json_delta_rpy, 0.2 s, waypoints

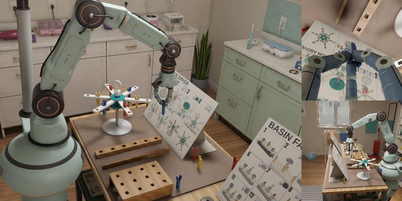R 471 -81 246, -1 1 -100, 4 100 1, 6, tips 0 -11 146, 9 5 147, -10 5 147. Base. Camera -153 -1123 910, 41 77 -48, 90 -44 6

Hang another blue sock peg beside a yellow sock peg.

{"arm": {"position": {"x": -3.3, "y": 39.3, "z": 24.0}, "rotation": {"roll": 0.6, "pitch": -0.1, "yaw": 21.1}, "grip": 0.00, "thumb": {"thumb_x": 0.0, "thumb_y": 2.8, "thumb_z": -1.4}, "index": {"index_x": -5.1, "index_y": -2.7, "index_z": -2.3}, "middle": {"middle_x": 5.1, "middle_y": -2.4, "middle_z": -2.3}}}
